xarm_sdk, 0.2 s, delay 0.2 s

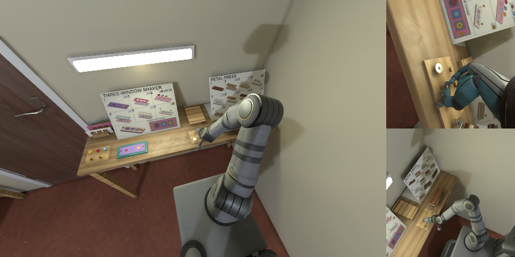R 458 -41 841, 10 -29 -95, 94 34 -1, 8, tips 15 24 91, 15 52 92, 5 37 54. Base. Camera 12 139 1542, 59 -16 -79, -26 -96 0
arm.set_servo_cartesian([458.2, -40.7, 841.5, -179.6, 18.0, 110.1])
arm.set_gripper_position(84)
arm.move_thumb(14.7, 24.2, 90.5)
arm.move_index(15.2, 52.3, 92.3)
arm.move_middle(5.1, 37.1, 54.3)
base.move(0.0, 0.0, 0.0)

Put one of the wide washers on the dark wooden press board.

arm.set_servo_cartesian([463.7, -87.2, 889.2, -180.0, 16.9, 111.7])
arm.set_gripper_position(0)
arm.move_thumb(15.1, 27.0, 89.4)
arm.move_index(15.4, 48.7, 90.3)
arm.move_middle(5.1, 37.4, 54.0)
base.move(0.0, -0.1, 0.0)
